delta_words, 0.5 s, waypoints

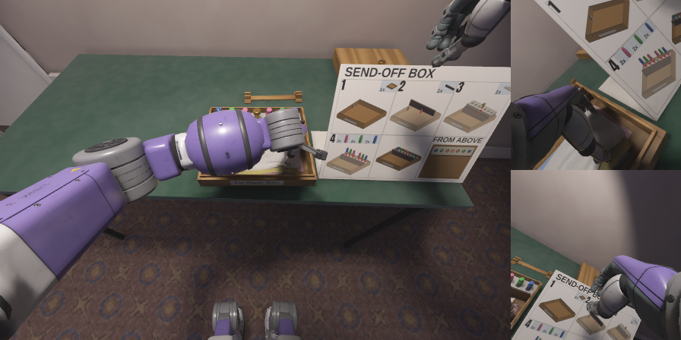R 284 158 316, 5 97 26, 19 -26 95, 18, tips 15 30 124, 21 63 126, 4 63 125, -12 64 122. L 110 468 354, 1 100 2, -39 3 -92, 51, tips 15 -2 125, 15 -92 125, 6 -43 74, -10 -40 66. Base. Head 0 58. Camera 1295, 0 85 53, 100 0 0

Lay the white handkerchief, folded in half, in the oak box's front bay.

R right 0 open 1t500500500i500500499m500500500r500500500 L down 18 ccw 1 open 1t500500500i500500500m500500500r500500500 B500500500
